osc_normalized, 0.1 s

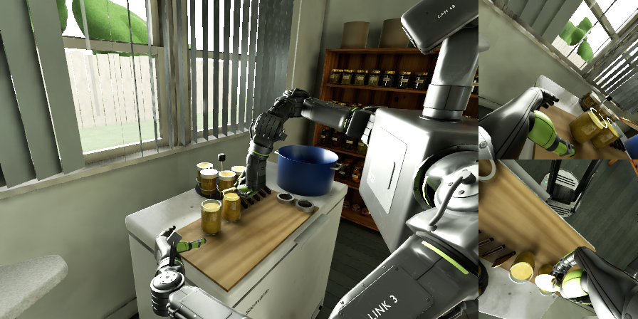R 444 -146 176, 72 -28 -63, -51 40 -76, 0, tips 16 41 124, 24 54 125, 7 54 125, -10 43 56, -22 42 51. L 564 -9 70, -24 -95 -21, -97 25 0, 91, tips 15 6 124, 21 -100 126, 4 -100 125, -13 -100 122, -28 -100 105. Base. Camera 309 562 527, 18 -92 -34, -98 -20 4

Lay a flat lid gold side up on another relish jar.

[-0.004, 0.051, -0.047, -0.072, -0.012, 0.114, 1.00, 0.000, 0.000, 0.000, 0.000, 0.000, 0.000, 0.000, 0.000, 0.000, 0.000, 0.000, 0.000, 0.000, 0.000, 0.000, 0.001, 0.003, 0.000, 0.000, 0.000, 0.000, -0.90, 0.000, 0.000, 0.000, 0.000, 0.000, 0.000, 0.000, 0.000, 0.000, 0.000, 0.000, 0.000, 0.000, 0.000, 0.000, 0.000, 0.000, 0.000]
